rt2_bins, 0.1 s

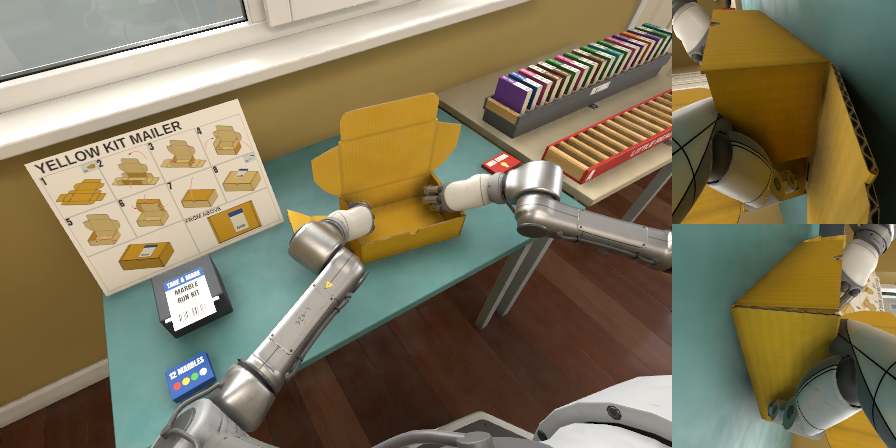R 641 -114 30, 79 -3 -61, 5 100 1, 5, tips 17 42 133, 24 63 134, 7 64 134, -11 64 131. L 665 114 25, 83 -4 -56, 5 100 1, 0, tips 18 -45 133, 24 -58 136, 6 -56 135, -11 -55 130. Base. Camera 120 288 649, 64 -17 -75, -33 -94 -7

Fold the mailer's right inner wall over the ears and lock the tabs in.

0 128 128 128 128 128 128 255 128 128 128 128 128 128 128 128 128 128 128 128 128 128 128 128 128 128 255 128 128 128 128 128 128 128 128 128 128 128 128 128 128 128
